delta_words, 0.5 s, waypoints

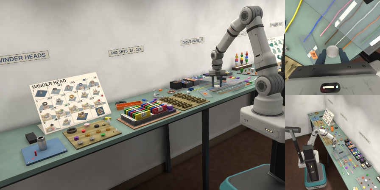R 509 456 1626, 0 100 0, 99 0 -13, 42. Base. Camera 509, -2 28 96, 100 8 0

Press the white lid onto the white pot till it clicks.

R left 79 up 41 near 56 cw 1 close 10 B500500500
